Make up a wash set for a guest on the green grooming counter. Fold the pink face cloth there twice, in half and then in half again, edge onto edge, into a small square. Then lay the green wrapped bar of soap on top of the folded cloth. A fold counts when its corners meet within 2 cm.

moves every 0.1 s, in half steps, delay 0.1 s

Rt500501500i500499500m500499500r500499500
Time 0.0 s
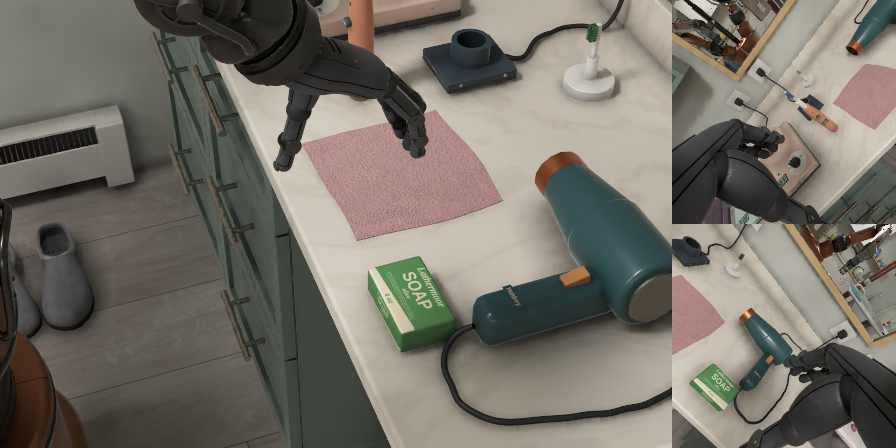C545 R500630404500600499594500534081t513490603i518589604m503590605r489590602e412547381 L451617493501600500406500466081t513510603i518411604m503411605r489410602e360541508

R505504511t500512501i500488501m500488500r500488500
R511514528t500511501i500486501
R518524549t500514501i500487501m500488500r500489500
R524532566t500512500i500489500m500488500r500489500
R528536576500498500500t500512500i500489500m500488500r500488500
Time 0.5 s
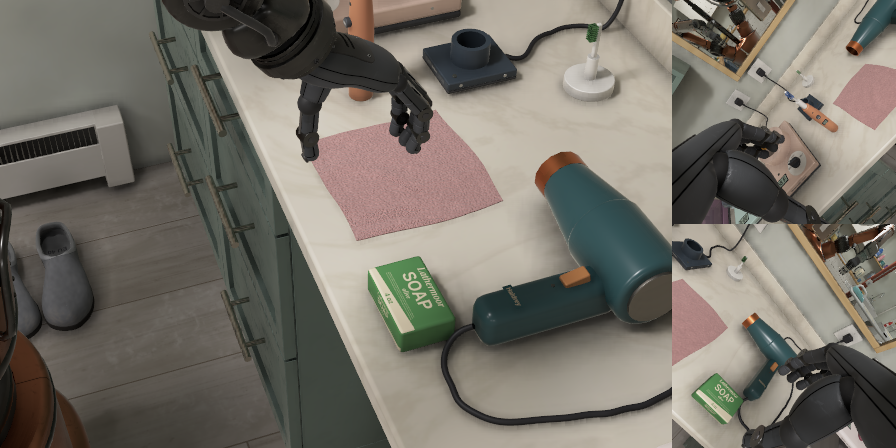C545 R503633412500600500594500534060t513503605i518574606m503577605r490577602e416548384 L451617493501600500406500466081t513510603i518411604m503411605r489410602e360541508

R531536577t500511500i500490500m500488500r500489500
R531536577t500511500i500493500m500489500r500488500
R529536577t500508499i500496499m500498499r500494500
R528536576500498500500t500502500i500495500m500495500r500495500
R528536576t500501500i500497500m500498500
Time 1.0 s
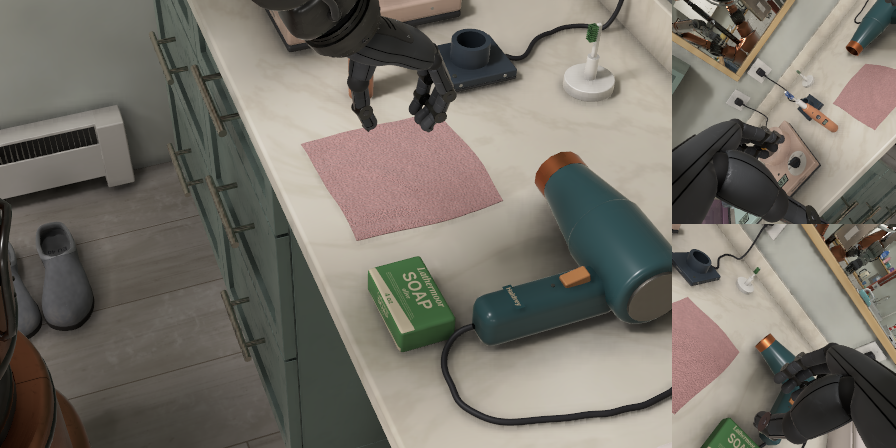C545 R512644433500600500594500535031t513518604i518562605m503563605r490562602e429554399 L451617493501600500406500466081t513510603i518411604m503411605r489410602e360541508

R528538576t501512497i500491498m500494499
R529538577t500501500i500499500m500499500
R528538576t501510498i500494499m500497499
R528540574502498500500t499495501i500503501m500501501
R529546569
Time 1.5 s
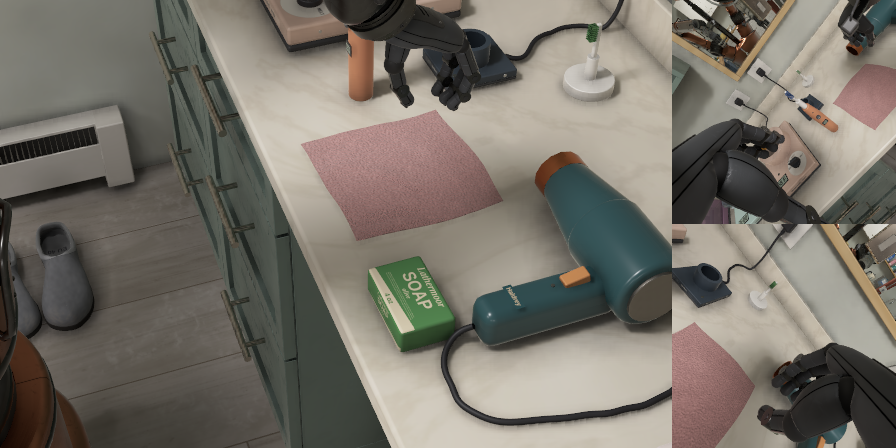C545 R520654454500600499593501536020t513525603i518555605m503558605r490560602e438564416 L451617493501600500406500466081t513510603i518411604m503411605r489410602e360541508

R532550564
R532558558i500502500
R530564550
R528564539
R522558526
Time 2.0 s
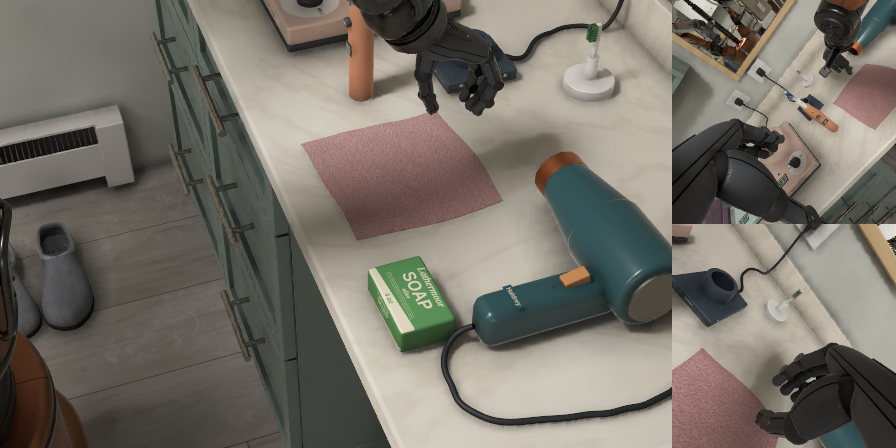C545 R529670470500600500593500537027t512520604i518559605m503559606r490560602e447582429 L451617493501600500406500466081t513510603i518411604m503411605r489410602e360541508

R515546513500498500500
R512532505
R507518503
hold
R500500500
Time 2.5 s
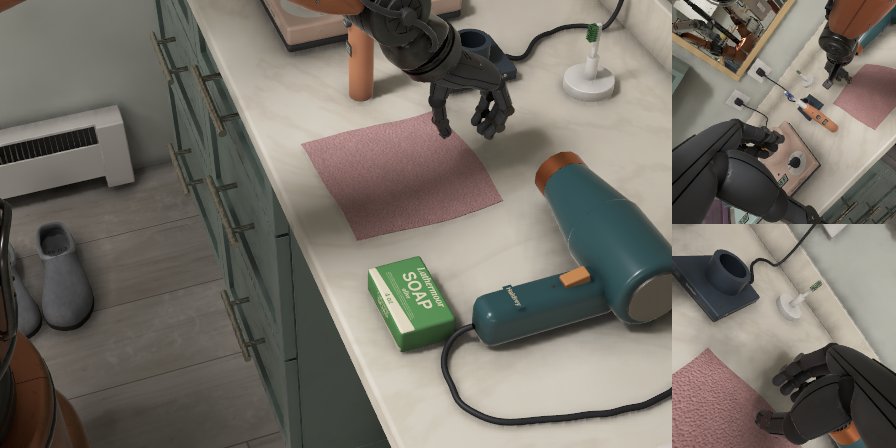C545 R532679473500600500593501538027t512519604i518559605m503559606r490560602e451595432 L451617493501600500406500466081t513510603i518411604m503411605r489410602e360541508

hold
hold
R499512496
R503532493501502498500
R503540493
R501532496
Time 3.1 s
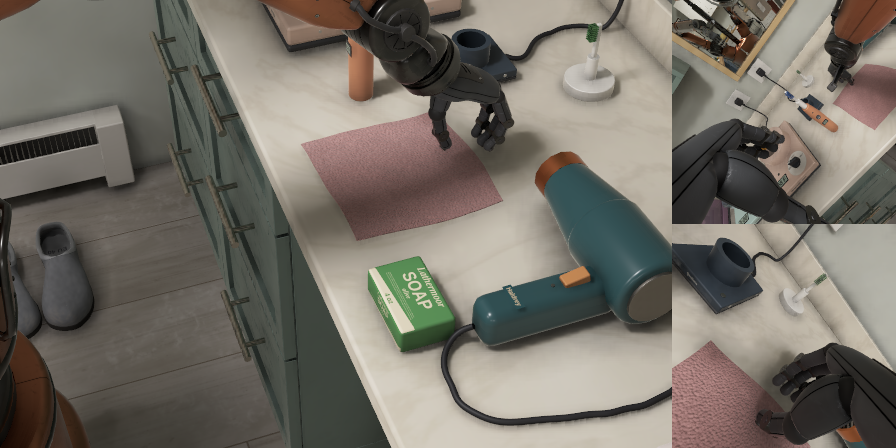C545 R533685472501600500593499537027t512519604i518559605m503559606r490560602e452598433 L451617493501600500406500466081t513510603i518411604m503411605r489410602e360541508

R500522498
R500512500
hold
R500510498
Rt501501501m500501500
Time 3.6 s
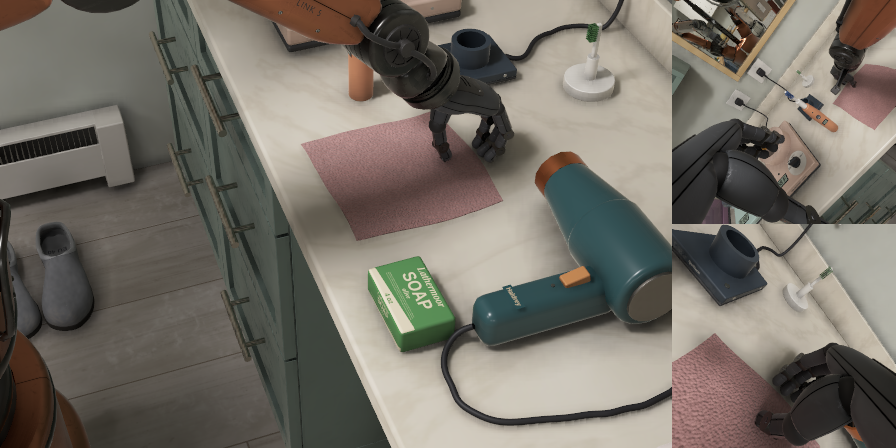C545 R533687472501600501593499537028t512519604i518559605m503559605r490560602e452600433 L451617493501600500406500466081t513510603i518411604m503411605r489410602e360540508

hold
Rt501502501
R498510499
hold
Rt501504500m500499500r500498500
Rt500507499i500496500m500495500r500494500
R500508500
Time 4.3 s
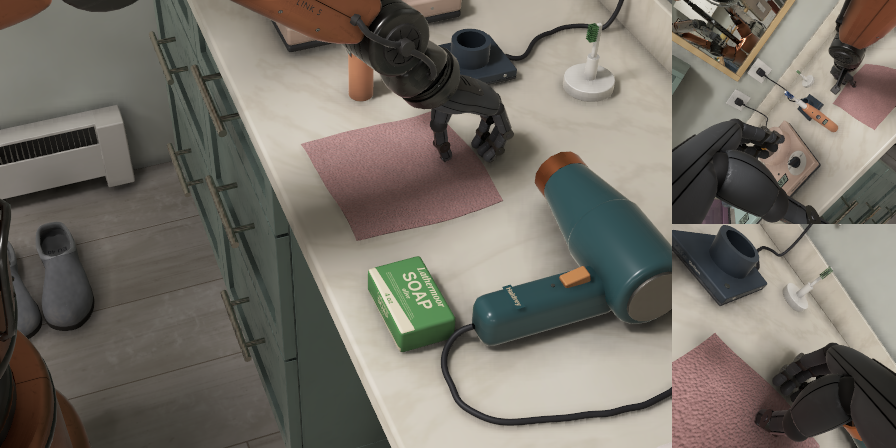C545 R533686472501600501593499537027t512520605i518559605m503559605r490559602e452600433 L451617493501600500406500466081t513510603i518411604m503411605r489410602e360541508

Ri500496500m500495500r500494500
R500506500t501505500i500496500m500495500r500494500
Ri500496500m500495500r500494500
Rt501499500i500496500m500495500r500494500
Ri500495500m500495500r500494500
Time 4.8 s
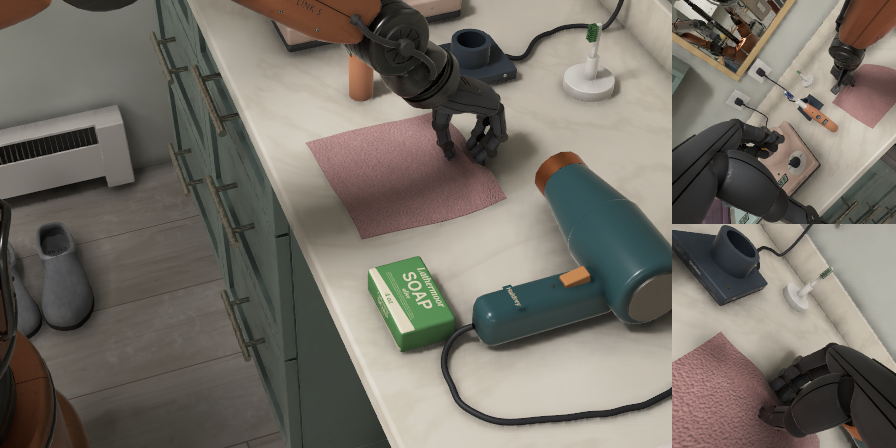C545 R533686472501600501593499537014t512525605i518552605m503551605r490550603e452600433 L451617493501600500406500466081t513510603i518411604m503411605r489410602e360541508

Ri500495500m500495500r500494500
Ri500495500m500495500r500494500
Ri500495500m500495500r500494499
Ri500495500m500495500r500495499
Ri500495500m500495500
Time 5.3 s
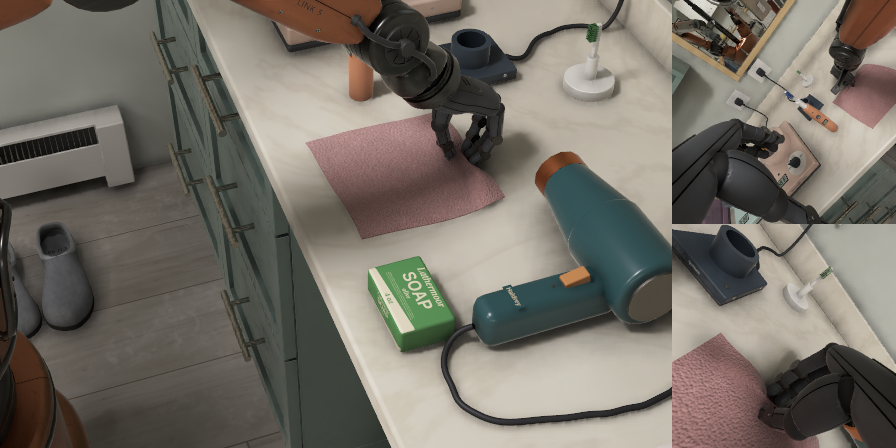C545 R533687472501600501593499537008t512524604i518546605m503544605r489541602e452600433 L451617493501600500406500466081t513510603i518411604m503411605r489410602e360541508

Ri500495499m500495500r500498500
R498506499i500495499
Rt501505499i500498499m500499499
Rt501509498i499497499m500499499
Rt501511498i499496499m500499499
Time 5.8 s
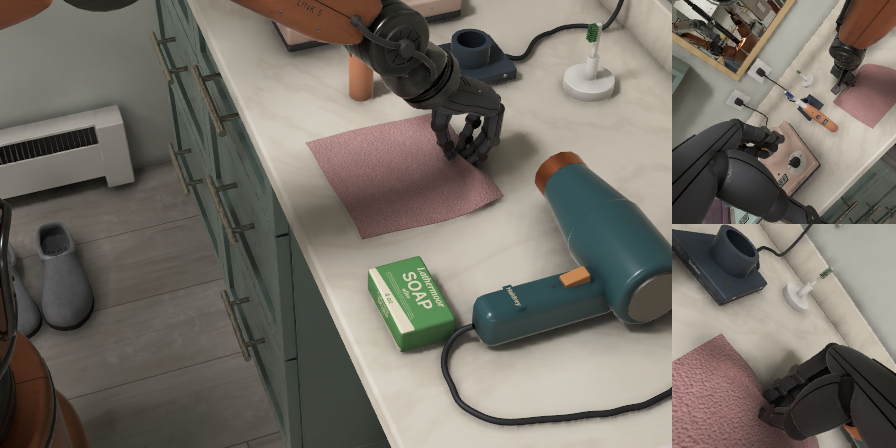C545 R533687472501600501593499537000t513526604i518539604m503539605r489538602e452600433 L451617493501600500406500466081t513510603i518411604m503411605r489410602e360541508

hold
Rt501509498m500498499
Ri500495498
hold
Rm501497499
hold
R500500500
R498492500
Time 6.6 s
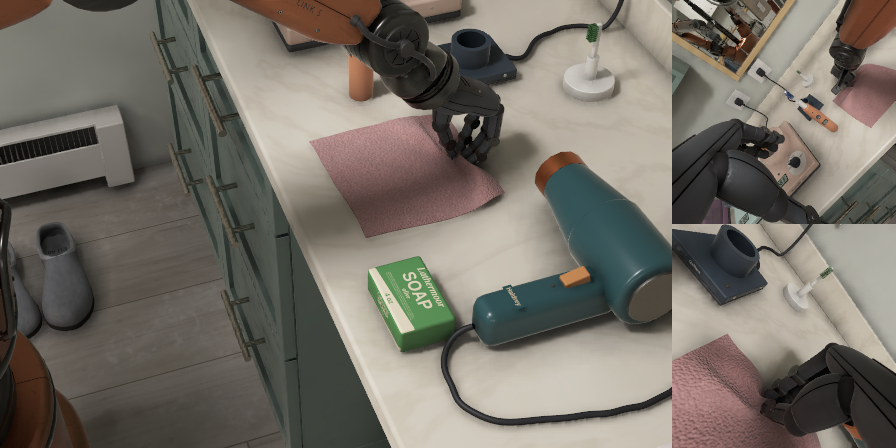C545 R533687472501600501593499537000t513529604i518540605m504538605r489538602e452600433 L451617493501600500406500466081t513510603i518411604m503411605r489410602e360541508

R496480499
R486466495503500493500
R475456491506500482500t500509498
R464458486510500473500
R455466482510498473500
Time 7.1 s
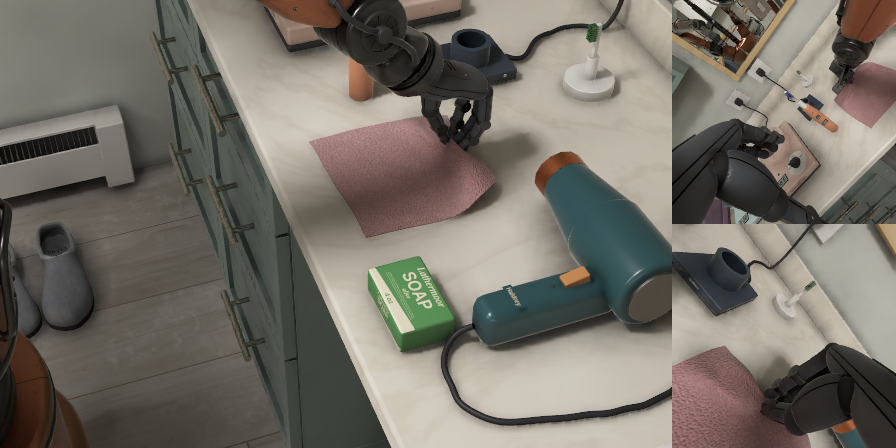C545 R529679471510599504592490537000t513529604i518540605m504538605r489538602e449590434 L451617493500600500406500466081t513510603i518411604m503411605r489410602e360541508

R450476479510498475500
R447484478510500475500i499494497m500496498
R445492476510500475500
R445500476510500473500
R447510478510500473500
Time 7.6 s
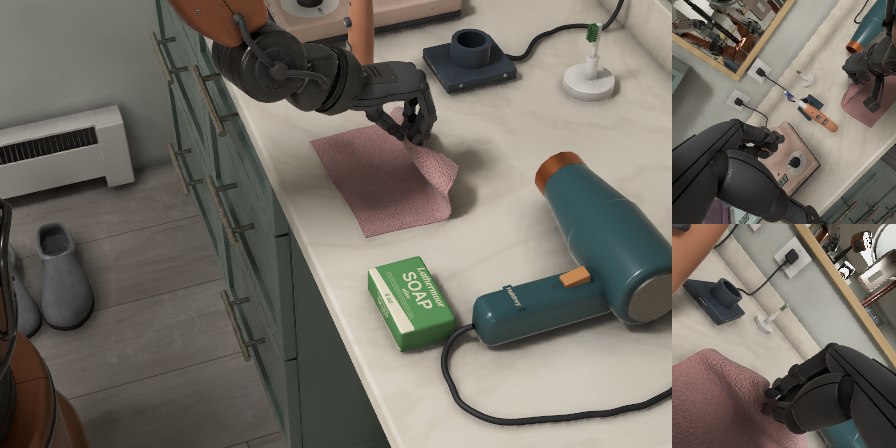C545 R514674464536592515585461535000t513530604i517540605m504538605r489538602e438577441 L451617493501600500406500466081t513510603i518411604m503411605r489410602e360541508

R450520479512500472500
R459524481509500475500e505536528
R470526487505500485500
R482524494504500493500
R491520498
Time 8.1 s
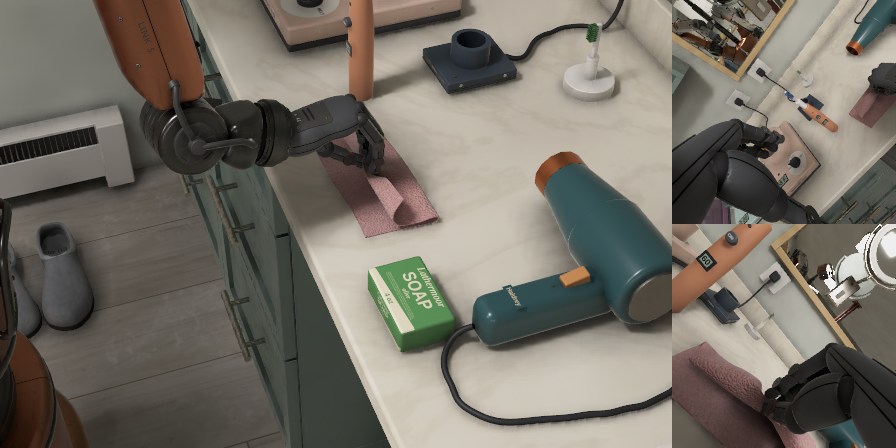C545 R505680460551583521577445532000t513530604i517540604m504538605r489538602e439584447 L451617493501600500406500466081t513510603i518411604m503411605r489410602e360540508

R496512499
hold
hold
R500500500
hold
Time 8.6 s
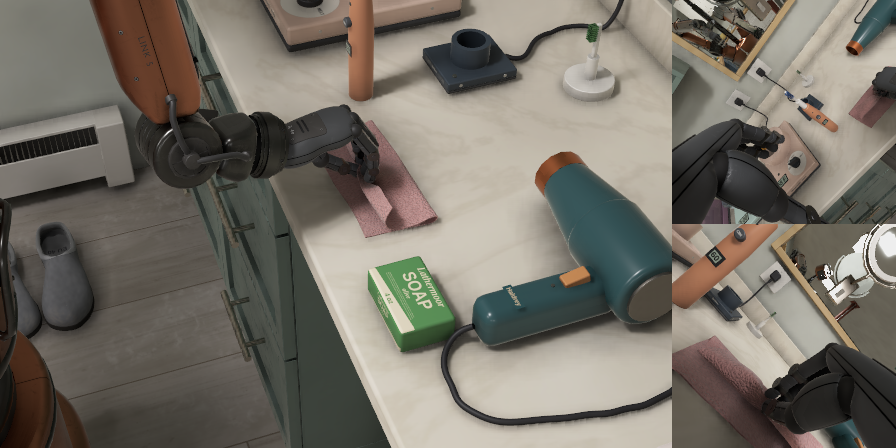C545 R504682460552583521577444531000t513530604i517540604m504538605r489538602e440587447 L451617493501600500406500466081t513510603i518411604m503411605r489410602e360540508

hold
hold
hold
hold
R502496501495500512500
R505494503490500525500t501505498i500498499m500501499r500504501
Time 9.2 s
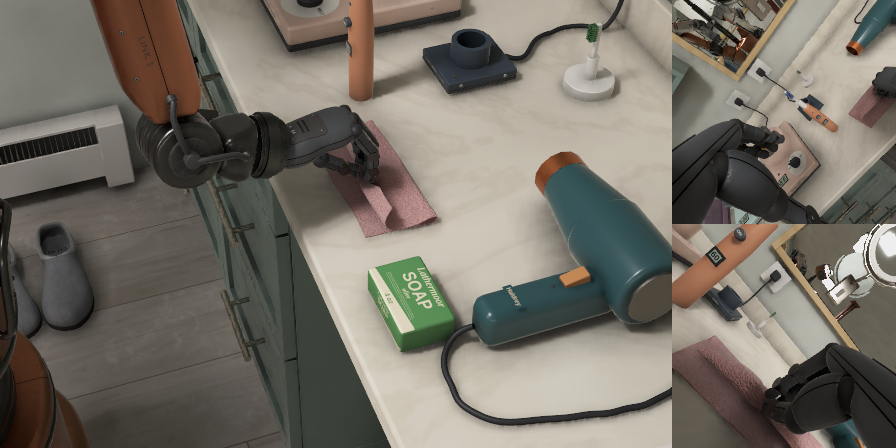C545 R504682460552583521577444531000t513530604i517540604m504538605r489538602e440587447 L451617493501600500406500466081t513510603i518411604m503411605r489410602e360540508

R507492503487500530500t500497500i500509502m500510501r499513501
R507494503487500530500t500490500i500517501m500519500r498520500
R505496503487500530500t500488500i500519500m500519500r500515500
R505498503488500529500r501507499
R505500503489500531500t500496500i500507500r501506500
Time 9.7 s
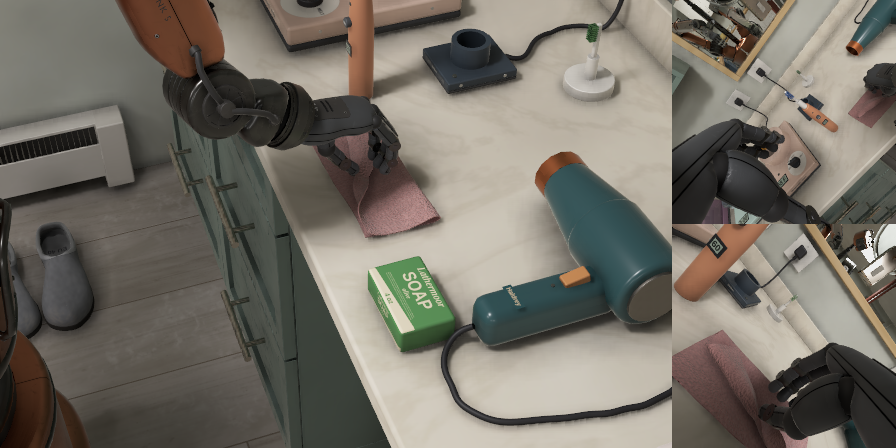C545 R505681461528595511588470536018t513523604i518553606m503554605r488555602e438577442 L451617493501600500406500466081t513510603i518411604m503411605r489410602e360540508

R505504503487500532500
R506508501487500530500m500501500
R507510503488500529500
R505508503488502529500
R504506501488502528500
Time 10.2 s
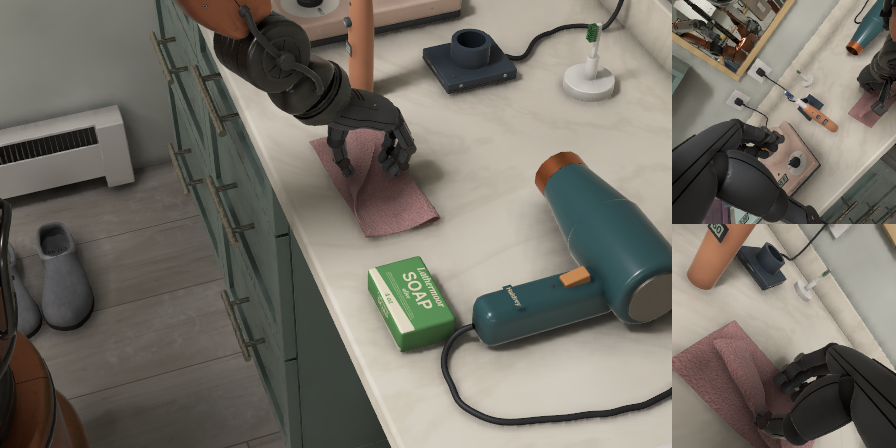C545 R506683461500600500593500538029t513519604i518561606m503560605r489560602e441576435 L451617493501600500406500466081t513510603i518411604m503411605r489410602e360540508

R498504499492500518500
R489502496
R480500492
R473498490
R470498487
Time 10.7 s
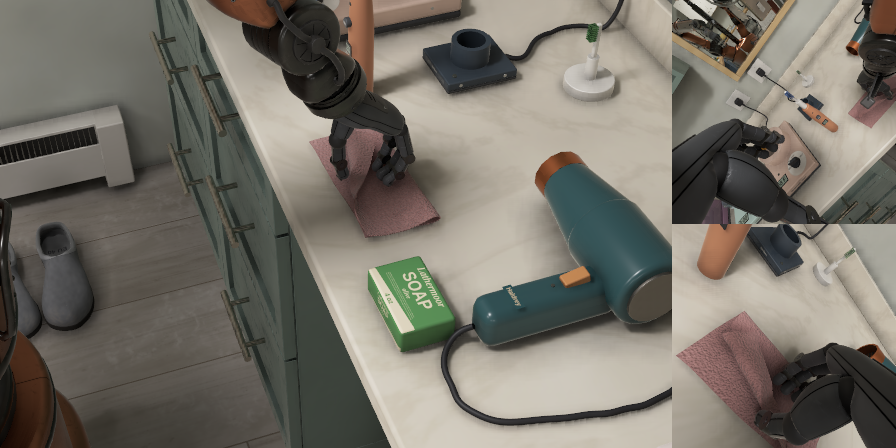C545 R504684460486599494592515537029t513519604i518561606m503560605r489561602e443577431 L451617493501600500406500466081t513510603i518411604m503411605r489410602e360540508

R469500489
R470500503
R474498519
R475500533
R475500541
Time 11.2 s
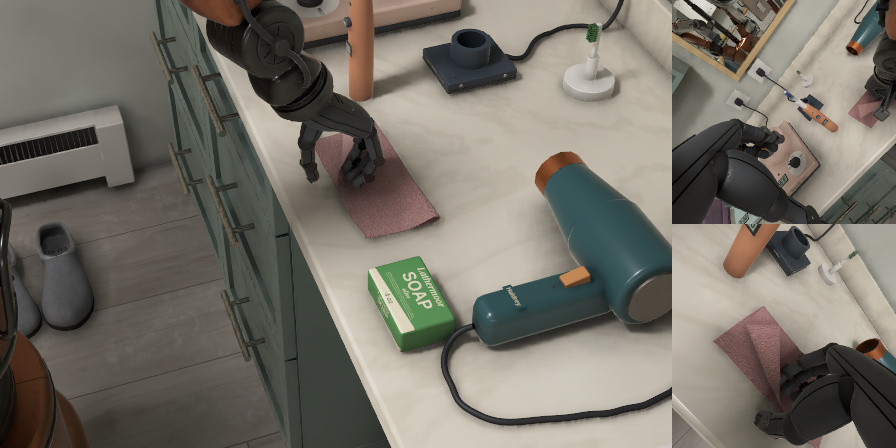C545 R496684460487599494592515537029t513519604i518561606m503560605r489561602e439573434 L451617493501600500406500466081t513510603i518411604m503411605r489410602e360540508

R476500545
R477500542
R478500536
R480498527
R486484510502494500500
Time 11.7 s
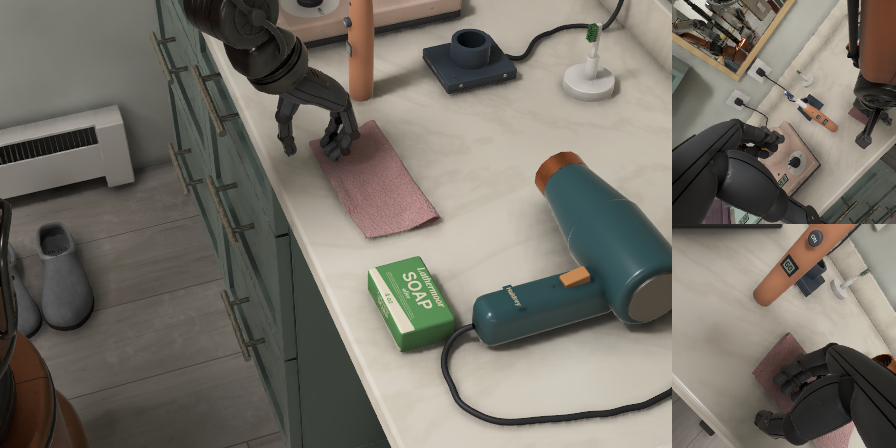C545 R490684471486599494592515536029t513519604i518561606m503560605r489561602e433573444 L451617493501600500406500466081t513510603i518411604m503411605r489410602e360540508

R496472493503486497500
R519470485505476495500 L500498498
R541476482505468495500
R555486479506466492500
R557494472506466492500
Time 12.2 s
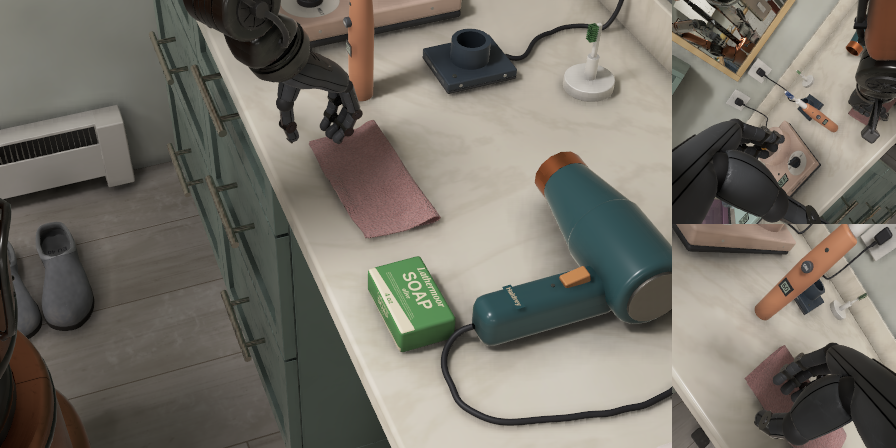C545 R492679470490599495585511552029t513519604i518561606m503560605r489561602e437570433 L451617493501600500406500466081t513510603i518411604m503411605r489410602e360540508

R555500471506464492500
R555502471506466492500
R549504472507470494500
R538504477505472495500
R522500487503456497500
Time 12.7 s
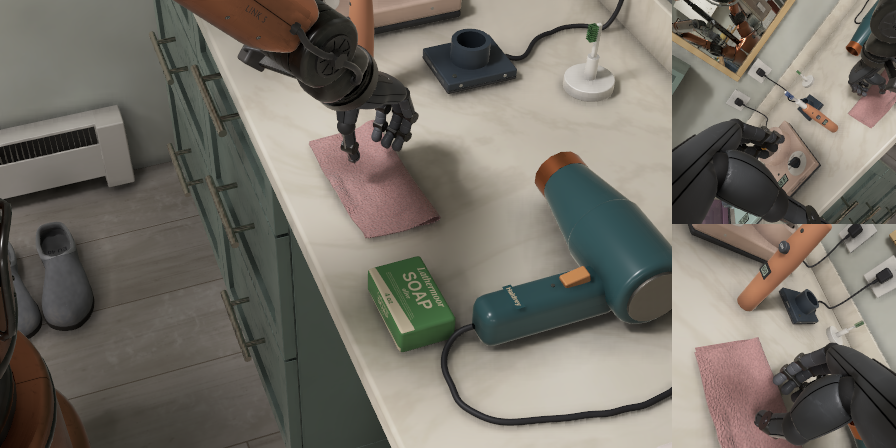C545 R507679463499600498564503576029t513519604i518561606m503560605r489561602e452582404 L451617493501600500406500466081t513510603i518411604m503411605r489410602e360540508

R507498496502438500500
R503496497504432499500
R500496500504434499500
R498498500502458500500
hold
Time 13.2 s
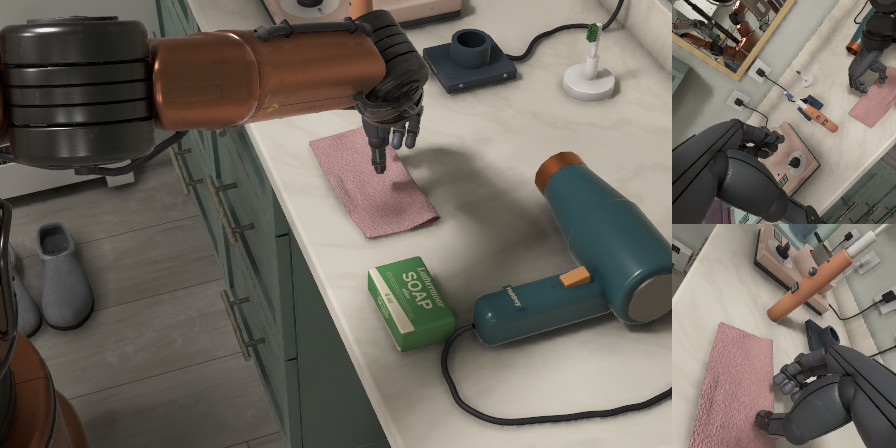C545 R511679461501600500517500599029t513519604i518561606m503560605r489561602e457605388 L451617493501600500406500466081t513510603i518411604m503411605r489410602e360540508

hold
hold
hold
hold
R499498502
hold
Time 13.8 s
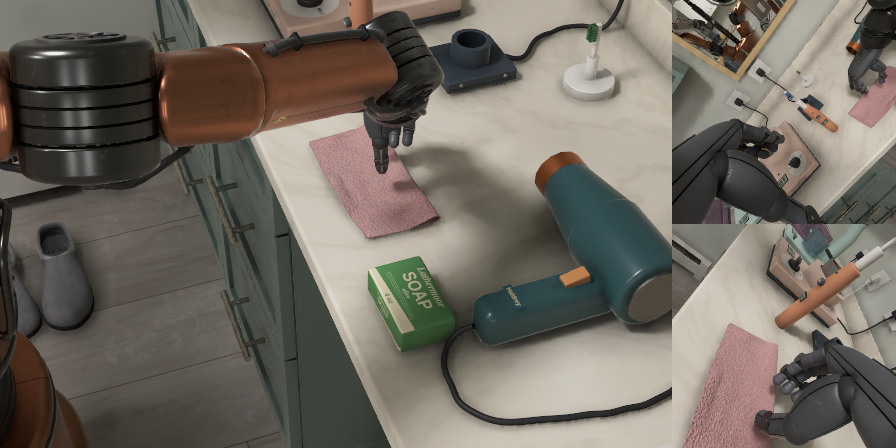C545 R510679461501600500510500599029t513519604i518561606m503560605r489561602e457607388 L451617493501600500406500466081t513510603i518411604m503411605r489410602e360540508

R499498502
hold
hold
R500502498
R501518496
R500534492500500502500
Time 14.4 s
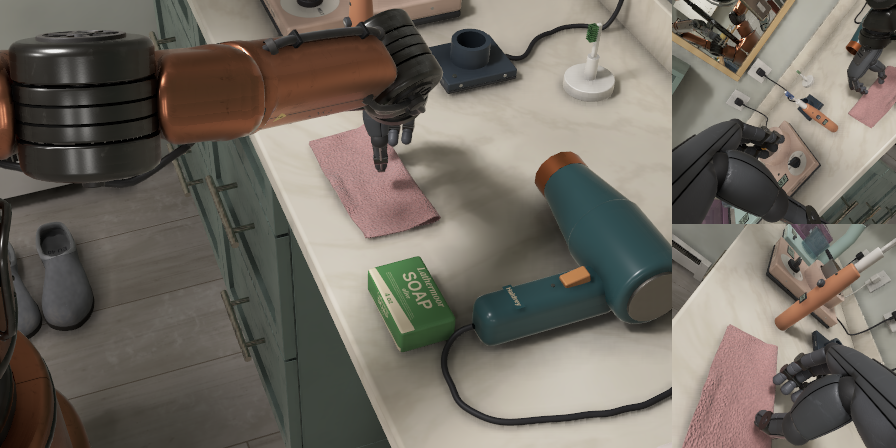C545 R510679461501600500510500599029t513519604i518561606m503560605r489561602e457607388 L451617493501600500406500466081t513510603i518411604m503411605r489410602e360540508

R498536492
R497526497
R498514499
R500506500
R502504500500510500500
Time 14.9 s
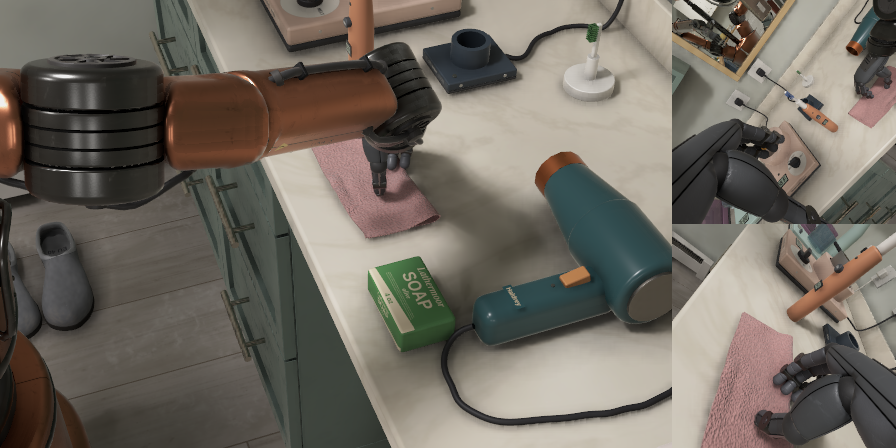C545 R510686460500600500510500599029t513519604i518561606m503560605r489560602e458612388 L451617493501600500406500466081t513510603i518411604m503411605r489410602e360540508

R502502501500520500500
R502500501500528500500
R502502501498534500500
R502502501498536500500
R502502501500538500500
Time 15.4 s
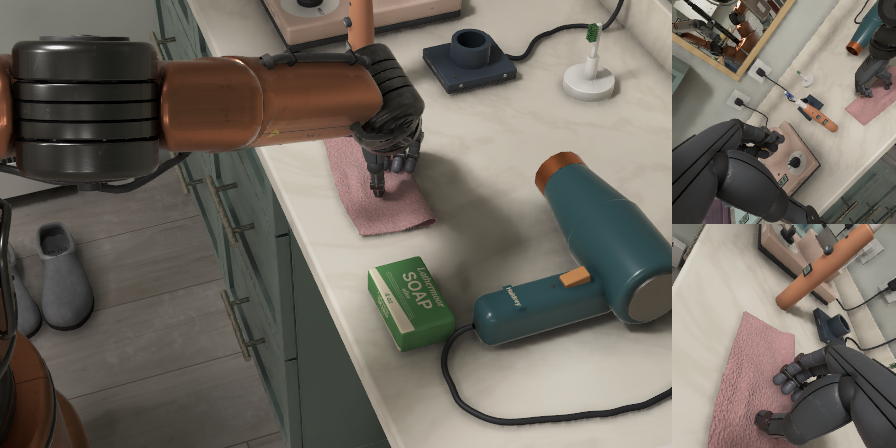C545 R511687460500600500530500595029t513519604i518560605m503560605r489561602e457606388 L451617493501600500406500466081t513510603i518411604m503411605r489410602e360540508

R502502501500538500500
R502502501498538500500
R502502501498538500500
R502504501498536500500m500501501
R502504501498536500500i500501500
